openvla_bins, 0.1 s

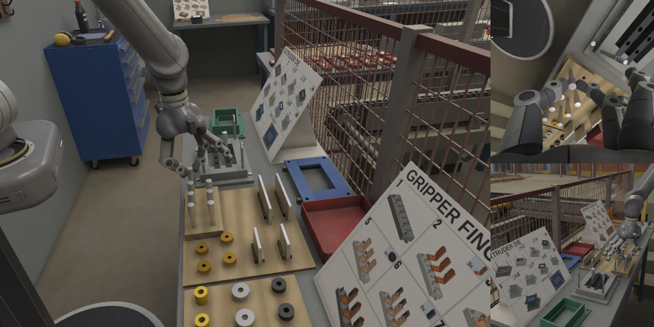R -143 9 859, 8 83 55, 78 -40 48, 10, tips 0 -18 175, 30 101 173, 0 16 177, -30 104 172. Base. Camera 1427, -4 -85 -53

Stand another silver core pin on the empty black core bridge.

128 115 121 128 128 128 0 128 128 128 128 128 128 128 128 128 128 128 128 128 128 128
